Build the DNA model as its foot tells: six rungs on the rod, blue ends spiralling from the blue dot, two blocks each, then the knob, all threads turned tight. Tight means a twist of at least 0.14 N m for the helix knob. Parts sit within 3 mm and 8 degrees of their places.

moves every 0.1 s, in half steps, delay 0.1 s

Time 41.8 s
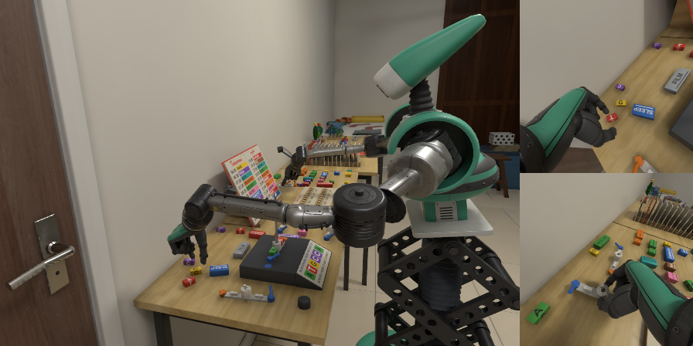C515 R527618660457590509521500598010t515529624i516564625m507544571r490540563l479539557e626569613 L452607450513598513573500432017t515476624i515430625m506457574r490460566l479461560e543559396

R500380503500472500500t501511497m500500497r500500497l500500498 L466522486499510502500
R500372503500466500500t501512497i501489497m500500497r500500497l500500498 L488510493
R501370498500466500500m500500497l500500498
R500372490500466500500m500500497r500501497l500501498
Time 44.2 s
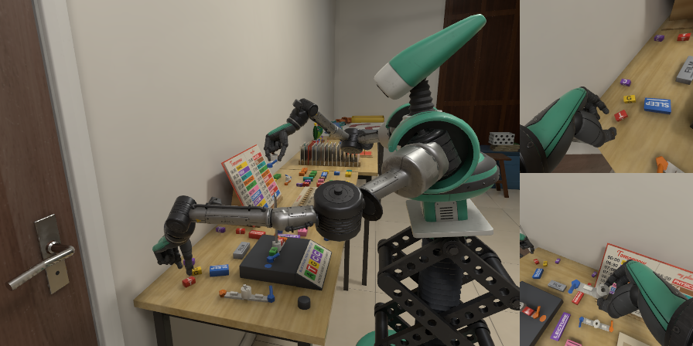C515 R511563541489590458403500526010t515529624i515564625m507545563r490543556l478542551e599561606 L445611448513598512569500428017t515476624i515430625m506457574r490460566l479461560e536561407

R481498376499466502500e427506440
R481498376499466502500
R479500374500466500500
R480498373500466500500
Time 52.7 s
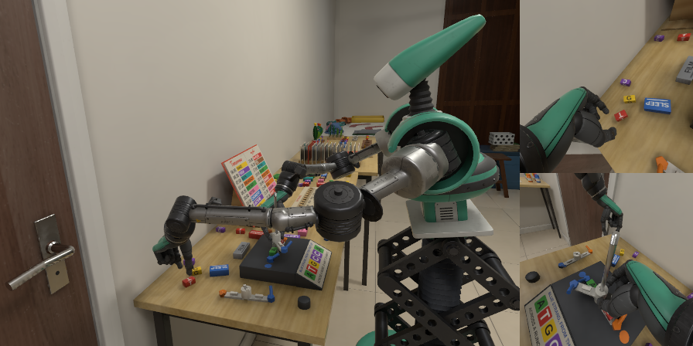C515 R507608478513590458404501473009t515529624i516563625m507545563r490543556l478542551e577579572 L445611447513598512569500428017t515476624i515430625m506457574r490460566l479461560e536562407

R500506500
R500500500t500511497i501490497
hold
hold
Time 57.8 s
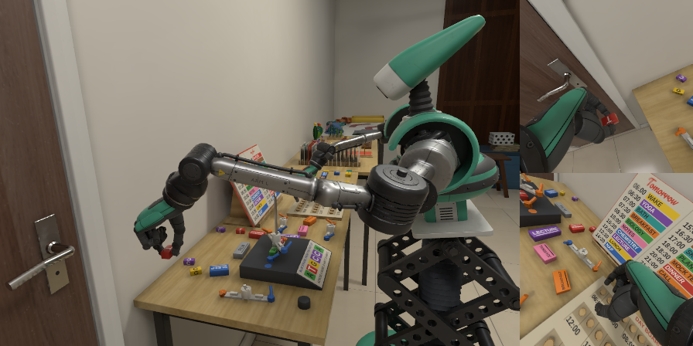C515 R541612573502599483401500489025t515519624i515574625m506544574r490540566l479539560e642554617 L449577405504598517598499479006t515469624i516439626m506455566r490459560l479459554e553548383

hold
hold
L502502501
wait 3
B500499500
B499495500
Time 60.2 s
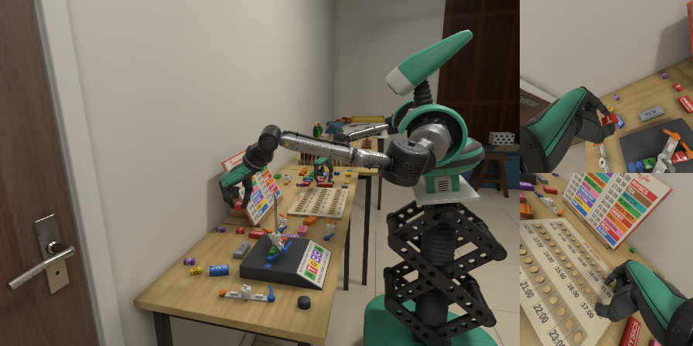C515 R574612639502599483401500489025t515519624i515574625m506544574r490540566l479539560e674554681 L483578472504598517598499479006t515469624i516439626m506455566r490459560l479459554e585548447

B492443500
B493445500
B493448501
B494453501
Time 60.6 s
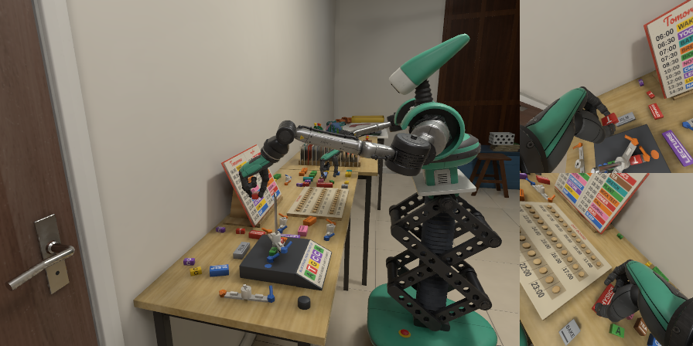C515 R586612661501599483401500489025t515519624i515574625m506544574r490540566l479539560e685554704 L495577494504598517598499479006t515469624i516439626m506455566r490459560l479459554e596548469

B494458500
B495463500
B496468500
B497474500
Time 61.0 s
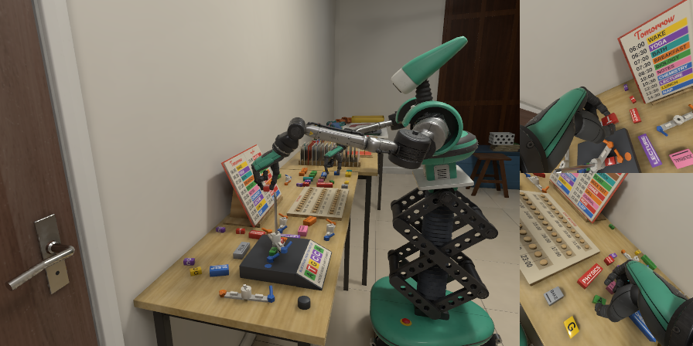C515 R594612677501598483401500489025t515519624i515574625m506544574r490540566l479539560e694554721 L503577510504598517598499479006t515469624i516439626m506455566r490459560l479459554e605548486

B497480500
B498486500
B499493500
hold
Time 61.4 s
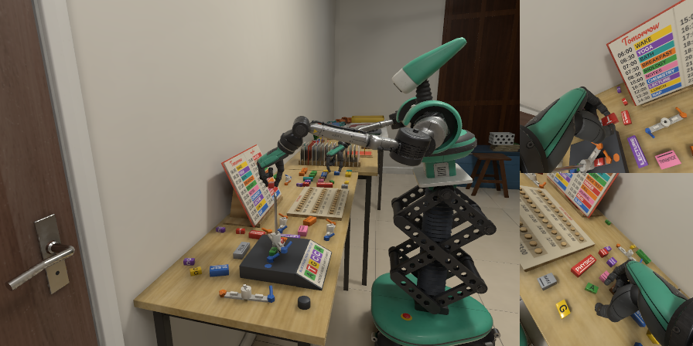C515 R597612685501598483401499489025t515519624i515574625m506544574r490540566l479539560e698554729 L507577517504599517598500479006t515469624i516439626m506455566r490459560l479459554e610548495

hold
L509500472500494500500
L522498446500488500500
L533496419500484500500
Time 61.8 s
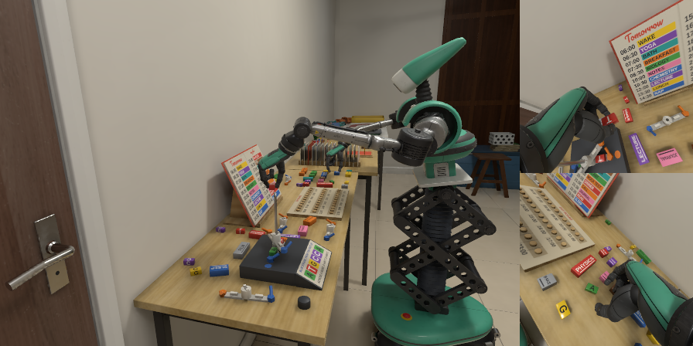C515 R597612684502599483401500489025t515519624i515574625m506544574r490540566l479539560e698554729 L508578513504598517598499482006t515469624i516439626m506455566r490459560l479459554e611547494

L539496398500480500500
L543498384500476500500
L544500382500476500500
L543502381500476500500
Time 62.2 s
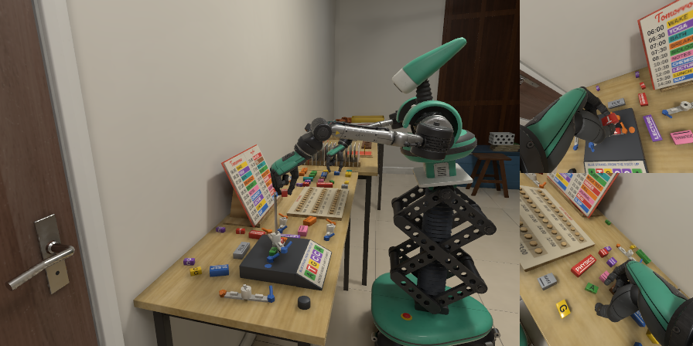C515 R597612684502599483401500489025t515519624i515574625m506544574r490540566l479539560e698554729 L516578490501598518600499498006t515469624i516439626m506455566r490459560l479459554e622543487

L536510383499476502500
L512536400499476502500
L484562424500476500500
L458582467500476500500
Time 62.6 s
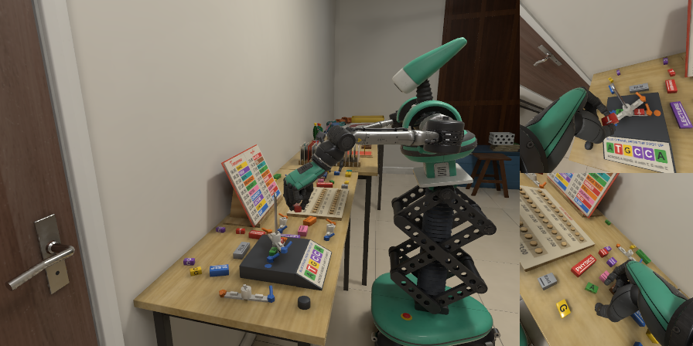C515 R598612684501599483401499489025t515519624i515574625m506544574r490540566l479539560e698554729 L521583467497598518599500516006t515469624i516439626m506455566r490459560l479459554e628539485

L443588504498478499500t502493498i501507498r499499499
L454576517498486499500t502492498m500500499r499499498l500500499
L475556513t501491497i501509497m500500498l500500498
L492530507499498502500t500490497i501510497m500500497r500499498
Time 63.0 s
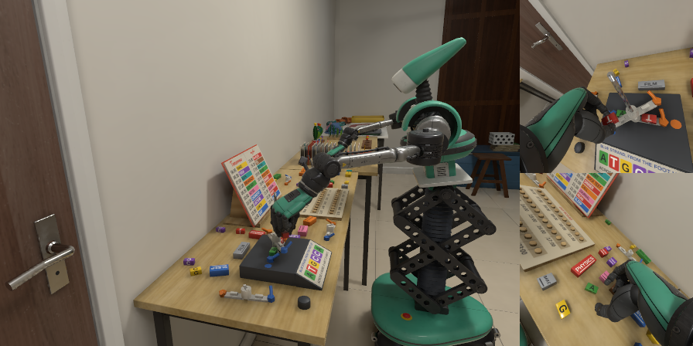C515 R597612684502599483401500489025t515519624i515574625m506544574r490540566l479539560e698554729 L512600466496598517596499529006t516468624i516439626m506455566r490458558l479459553e618547490

L498510503t500494498i501506498
Lt500496499i501504499m500500501
Lr500500501l500500501
Lm500500502r500501502
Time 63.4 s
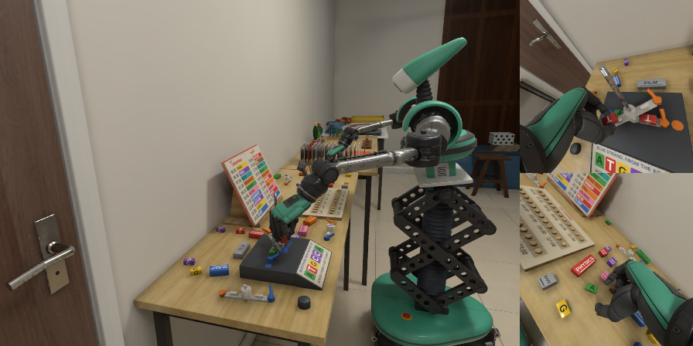C515 R597612684502599483401500489025t515519624i515574625m506544574r490540566l479539560e698554729 L511602466495598517596500529006t516468624i516439626m506455564r490457557l478459552e617549490

Lm500500502l500500502
L499500502
L496502505503502500500
L494504508
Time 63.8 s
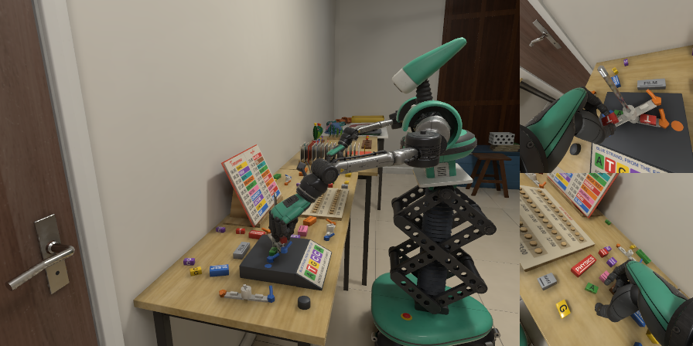C515 R597612684502599483401500489025t515519624i515574625m506544574r490540566l479539560e698554729 L511603467495598517596500529006t516468624i516439626m507456567r490458559l478459554e617549490

L494504511503502500500
L495504509
L495502506502502501500
L496504505
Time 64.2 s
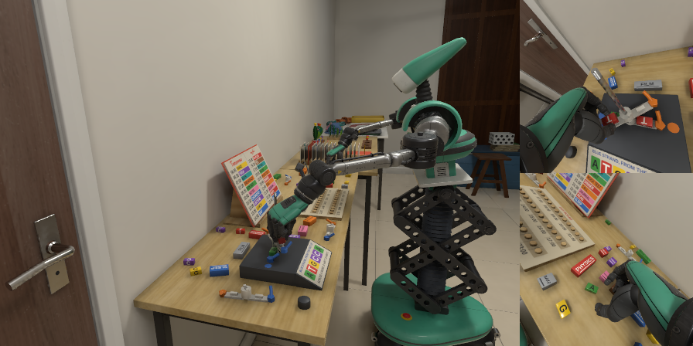C515 R597612684502599483401500489025t515519624i515574625m506544574r490540566l479539560e698554729 L509604469495598519596499528006t516468624i516439626m507456567r490458559l478459554e615550491

L499508502
L500510500
L500508500
L500508500
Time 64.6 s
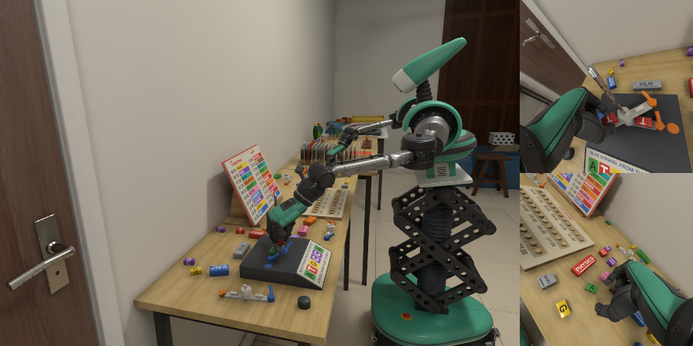C515 R597612684502599483401500489025t515519624i515574625m506544574r490540566l479539560e698554729 L509605469495598519596500527006t516468624i516439626m507456567r490458559l478459554e615551492

L500508500
L500508500
L500510500t500495499i500506498
L500508500i500505498
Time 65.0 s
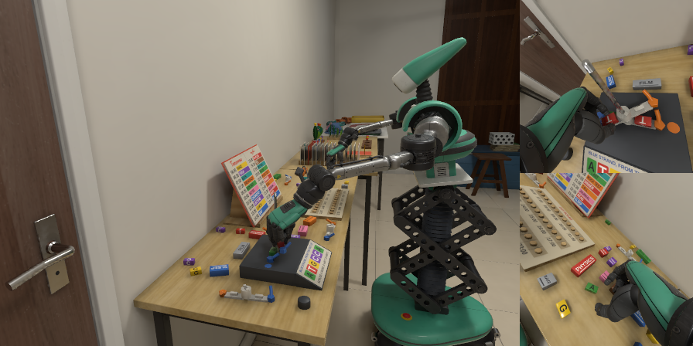C515 R597612684502599483401500489025t515519624i515574625m506544574r490540566l479539560e698554729 L509607469495598519596500527006t516468624i516439626m507456567r490458559l478459554e614551492

L502506501
hold
Lt501494499i501505499
Lt501493498i501507498m500500499r500500499l501500499
Lt501492498i501508498m500500498r500499498
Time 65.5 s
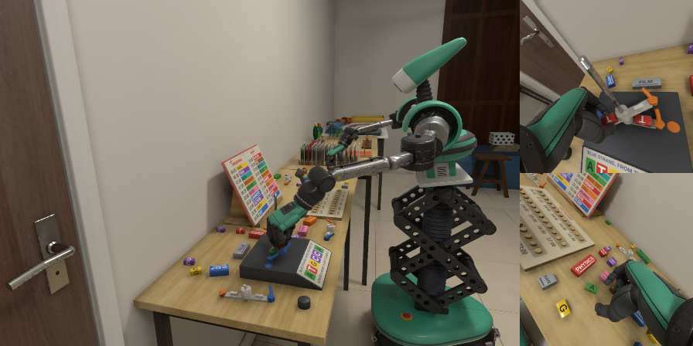C515 R597612684502599483401500489025t515519624i515574625m506544574r490540566l479539560e698554729 L509608469495598519596500527006t516468624i516439625m507455567r490458559l478459554e614552492

R497502498t500504500i500497500 Lt501494498i501506498r500499499l500500499
R486516486500494500500t500505500i500496500 Lt500498500i500502500m500500501r500500501l500500501
R477532474500488500500t500505500i500496500 L500500500t500501500i500499500
R475544473500488500500t500504499i500496499m500500499l500500499 Lt500502500i500498500l500500501
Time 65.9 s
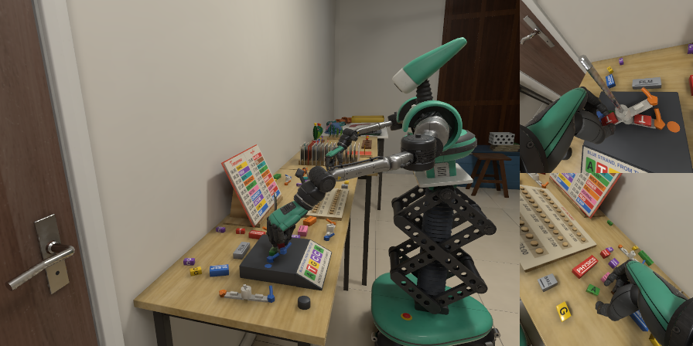C515 R595615682502599483401500486020t515523624i515571625m506544574r490540566l479539560e696556729 L509608469495598519596500527006t516469624i515439626m507455566r490458559l478459553e614552492

R479550478501490498500t500501500i500498500m500499500l501500500 Lt500502500i500498500
R489544489500494500500t500503500i500497500m500500499 Lt500503500i500497500
R498534496t500506499i500494499m500500498r500500498l500501498 L501494498t500506500i500494500m500500502r500501501l500500501
R502518501t500501500i500499500m500501500r500500501l500501500 L503480492t500505500r500502503l501501503
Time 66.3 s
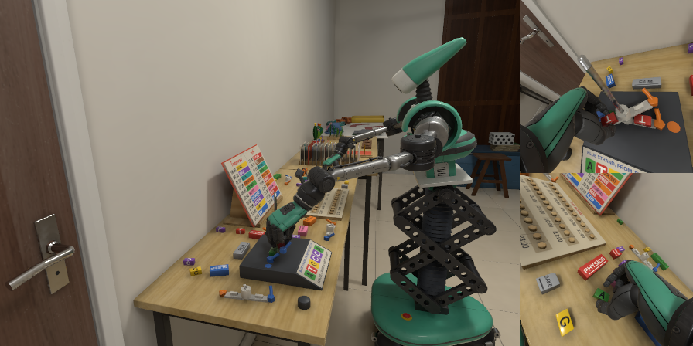C515 R592625679504598483402500479015t515526624i515568625m506543573r490540566l479539560e690563728 L509608469495598519596499527011t515472624i516436625m507455567r490458559l478459554e614552492

Rt500497500i500502500r500500501l500500501 L503464487m500500502r500501505l501501504
Rm500500502 L504458485m500500502l501501503
L504462488m500500502r500500502l500501502
L501476493m500500502r500500502
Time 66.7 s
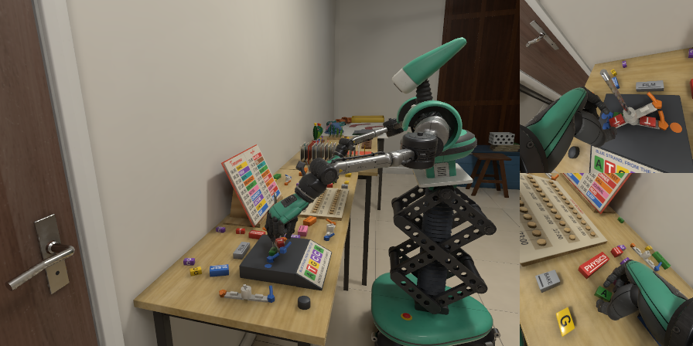C515 R592626679503598483402500479016t515525624i516569625m506544574r490540566l479539560e690564727 L510601466495598519596500527017t515476624i516431625m507455570r490460564l479460558e615550492

Lm500500502l500500501
L500500500m499500502
hold
Lm500500502
hold
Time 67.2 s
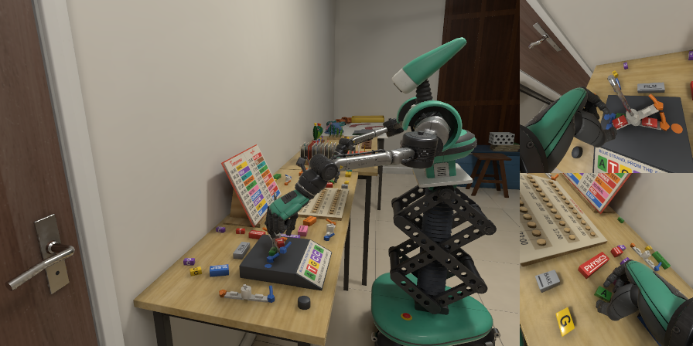C515 R592626679503598483402500479017t515524624i516569625m506543574r490540566l479539560e690564727 L510599466495598519596500527017t515476624i516431625m506456573r490460566l478461559e615549492

Li499499500
Lm500501501
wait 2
R503500502t500503500i500499500 L520490513500504500500
R503502502t500504500i500497500 L545482530502510501500
L572476544502516501500
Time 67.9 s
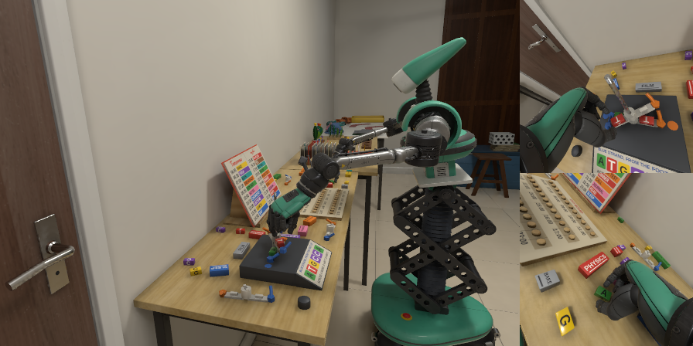C515 R592626679504598483402500480016t516525624i516568625m506543574r490540566l479539560e690564728 L513598468495598519597500525017t515476624i515430625m506457574r490460566l478461559e617548490

Rt499504500i499497500 L590472558504520501500e594424462
R502502501t499504500i499497500 L598474569506522499500e597428474
Rt500504500i500497500 L599478575506522499500
Rt499504500i500496500 L594482584507522498500
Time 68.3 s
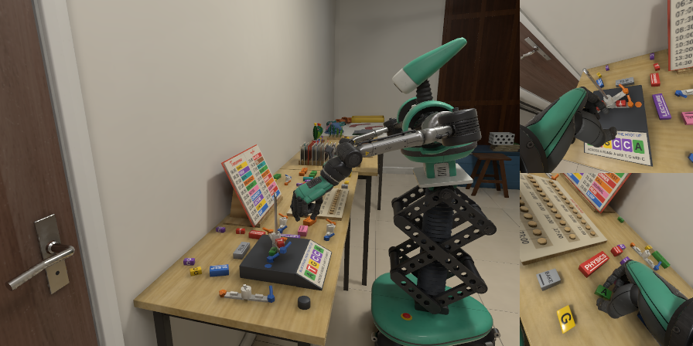C515 R593626679504598483402500480011t516528624i515565625m506543574r490540566l479539560e690564728 L532593481497598522599500512017t515476624i515430625m506457574r490460566l478461559e637533482

R497498500t499505500i500496500 L585488592507522498500
R495478496i500496500 L572494602507522498500
R486456492t500501500i500499500 L563500611506522499500
R462448478500506500500t501504499i501496499m500500499r500500499l500500499 L552508615506524499500
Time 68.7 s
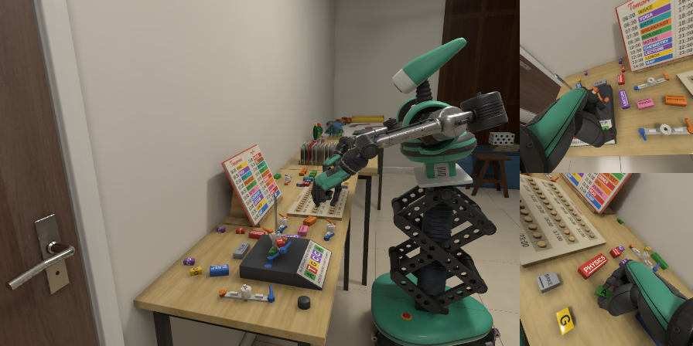C515 R592623679503598483402500480006t515531625i515562626m506543574r490540566l479539560e690563728 L549591501501597526600500496017t515476624i515430625m506457574r490460566l478461559e653523482

R437450461500512500500t501509497i501492497m500500497r500500497l500500497 L543512617507524498500
R417456450500516500500t502511496i502489496l501500497 L536516620507522498500
R410464447500518500500m500500497r500500497 L535516621506522499500
R414470448500518500500t501511497m500500497r500500497l501501497 L537516621506522499500
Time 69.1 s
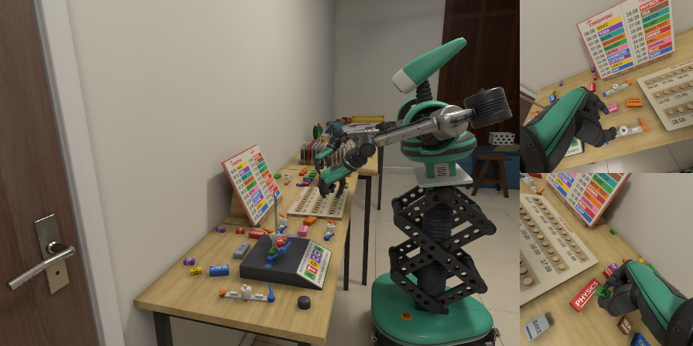C515 R577613670502598483401500489005t515532624i516561625m506544572r490540564l479539557e677568725 L559594527506596529598500480017t515476624i515430625m506457574r490460566l478461559e656520483

R420472453500516500500i501490497m500500497r500500497 L537514621507522498500
R437478463502512501500m500500497r500500497l500500498 L536514620507522498500
R457484474502510501500m500500497r500500497l500500498 L534516618504520498500
R480492487 L536516620504520498500
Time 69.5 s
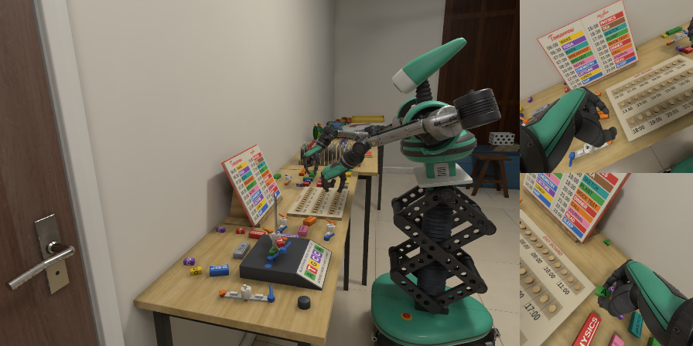C515 R562607660501599483400501499005t515533624i516561625m507544568r491540560l479540554e658572716 L567597554512594531593500464017t515476624i515430625m506457574r490460566l478461559e649521483

R495498496m500500497r500501497l500501498 L536514620507520498500
L536512620507520498500
Rm500500497l500501498 L534514618506520499500
R500500500m500501498r499501499 L531514619506520499500
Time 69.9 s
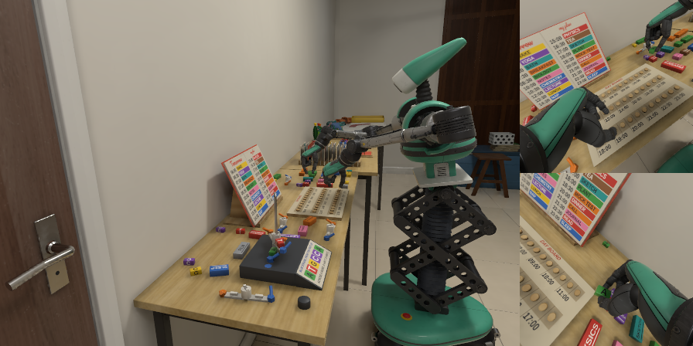C515 R560607659500599483400500501005t515533624i515561625m507544565r491541557l479541552e655572714 L575600580519593531586499450017t515476624i515430625m506457574r490460566l478461559e634531483

L531514619504520498500
L533514620504520498500e420612557
Rr500502499l500501500 L534514618505520497500
L536514620505520497500
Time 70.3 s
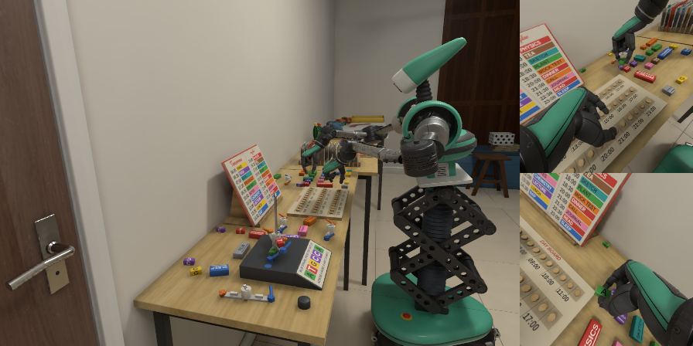C515 R560607659500599483400500501005t515533624i515561625m507545563r490542556l478541551e655572714 L582603606526592530577499436017t515476624i515430625m506457574r490460566l478461559e616556492

L536514620505520497500
L534512616504518498500
L530512607504518498500
L526510584504514498500
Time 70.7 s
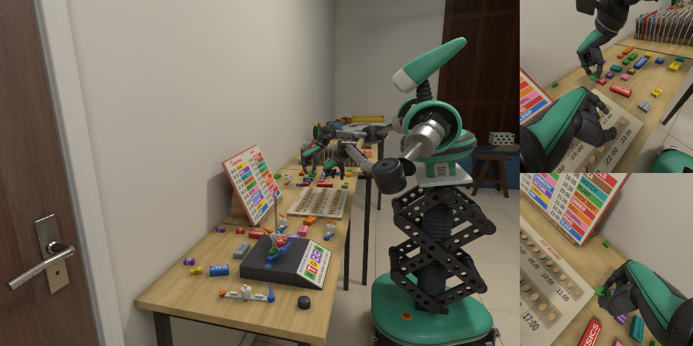C515 R560607659500599483400500501005t515533624i515561625m507545563r490543556l478542551e655572714 L590606632532590528566499425017t515476624i515430625m506457574r490460566l478461559e603575513

L520506559503510500500
L511502529
L503500510
hold
